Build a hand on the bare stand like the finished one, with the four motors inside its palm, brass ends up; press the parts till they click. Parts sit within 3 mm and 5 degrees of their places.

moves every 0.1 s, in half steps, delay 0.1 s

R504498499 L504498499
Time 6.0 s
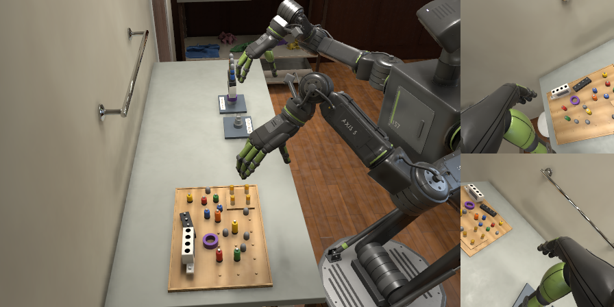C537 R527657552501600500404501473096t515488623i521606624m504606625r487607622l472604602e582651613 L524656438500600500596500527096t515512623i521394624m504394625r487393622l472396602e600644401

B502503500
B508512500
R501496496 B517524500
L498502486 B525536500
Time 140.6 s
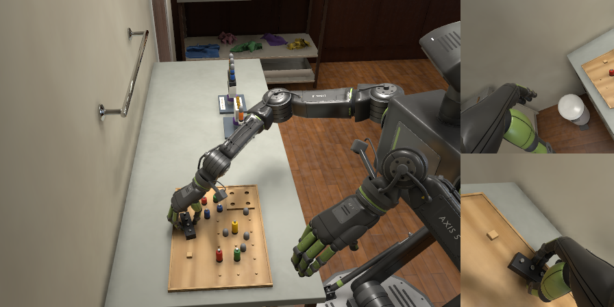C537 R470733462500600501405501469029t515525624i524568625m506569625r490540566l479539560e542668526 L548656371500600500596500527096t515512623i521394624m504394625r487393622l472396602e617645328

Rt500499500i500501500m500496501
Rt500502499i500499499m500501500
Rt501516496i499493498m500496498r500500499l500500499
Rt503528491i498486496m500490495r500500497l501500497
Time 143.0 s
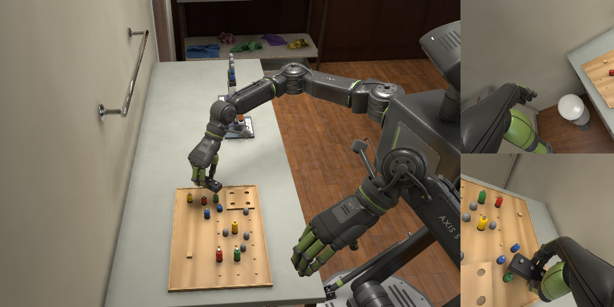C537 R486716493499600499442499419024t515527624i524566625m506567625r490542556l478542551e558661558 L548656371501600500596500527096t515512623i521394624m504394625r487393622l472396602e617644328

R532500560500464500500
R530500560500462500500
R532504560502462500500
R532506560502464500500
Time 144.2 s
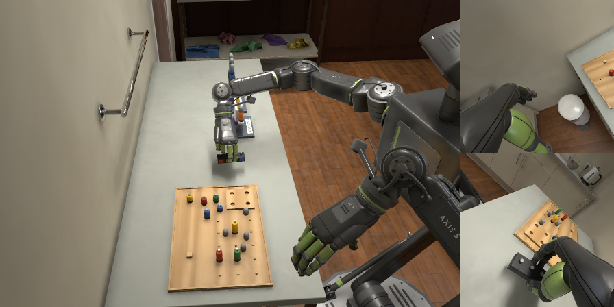C537 R505723532500600498518498402024t515527624i524566625m506566625r490543556l478542551e569663567 L548656371501600500596499527096t515512623i521394624m504394625r487393622l472396602e617644328

R519538534500478500500
R510538516502488500500
R505522505
R502506500
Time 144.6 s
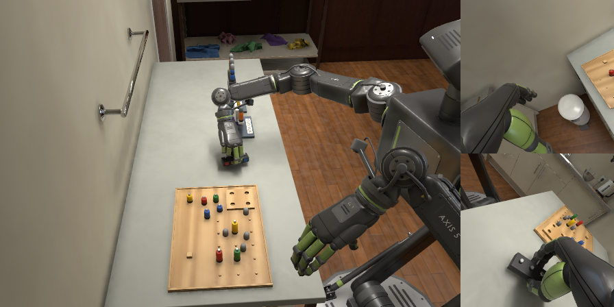C537 R508731538501600498531498405024t515527624i524566625m506566625r490543556l478542551e568666566 L548656371501600500596500527096t515512623i521394624m504394625r487393622l472396602e617644328

R501496498500500500500
R501496498
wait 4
R501496498
hold
hold
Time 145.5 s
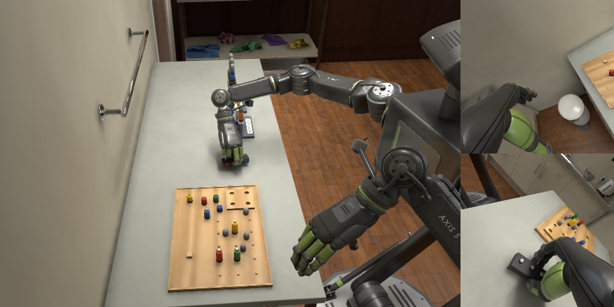C537 R508731538501600498531498405024t515527624i524566625m506566625r490543556l478542551e568667566 L548656371501600500596500527096t515512623i521394624m504394625r487393622l472396602e617644328

hold
R503504497502498500500
R503512497502496500500
R501514498501494498500
R501512498501496498500
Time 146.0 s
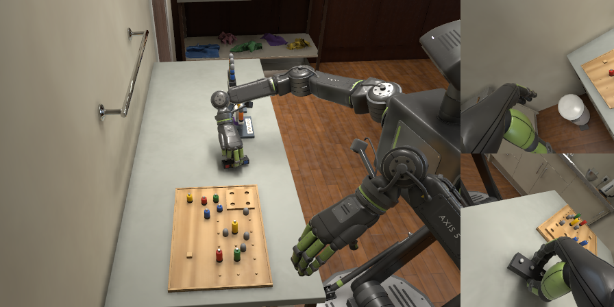C537 R508733538502600499533498406024t515527624i524566625m506566625r490543556l478542551e567667565 L548656371501600500596500527096t515512623i521394624m504394625r487393622l472396602e617644328

R501510498502498500500
R502508500
hold
hold
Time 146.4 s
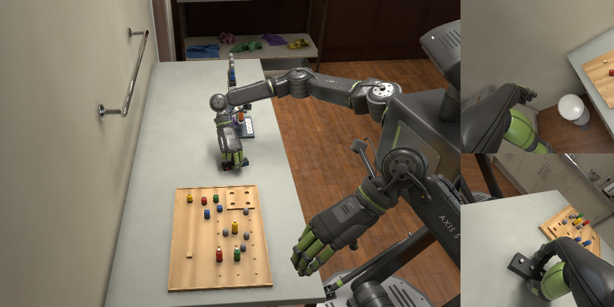C537 R508735537502600499534499406024t515527624i524566625m506566624r490543556l478542551e566668564 L548656371500600500596500527096t515512623i521394624m504394625r487393622l472396602e617644328

hold
Rt503524492i498487496m500489496
Rt501508498i499495499m500496499
Rt500499500i500501500m500501500
Rt500497500i500503500m500503500
Rt500496500i500505500m500505500
Rt500490500i500511500m500511500r500498504l500499504
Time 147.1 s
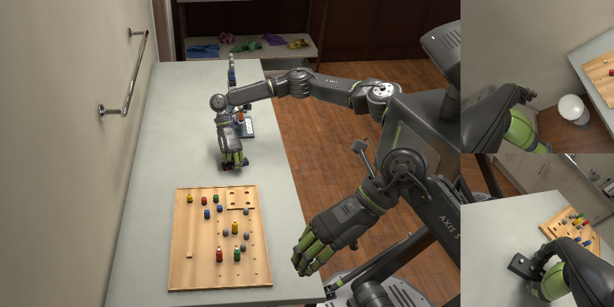C537 R508735537502600500534499406028t515525624i524568625m506568625r490543556l478542551e566668564 L548656371501600500596499527096t515512623i521394624m504394625r487393622l472396602e617644328

Rt500492500i500508500m500508500r500499503l500499503
Rt500495500m500504500r500498507l501498506
Rr500499504l500500503
Rt500501500i500499500l500500503
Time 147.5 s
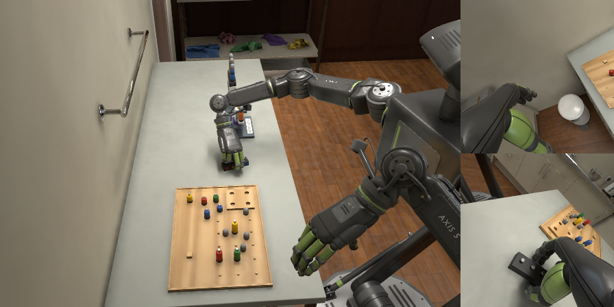C537 R508736538502600500534499406045t515516624i524577625m506577625r490541559l478540554e566669564 L548656371501600500596499527096t515512623i521394624m504394625r487393622l472396602e617644328

Rr500500502l500500502
Rr500500502
hold
Rr500500502l500500501
Rr500500502
R502496500
R502484500500502500500l501499501
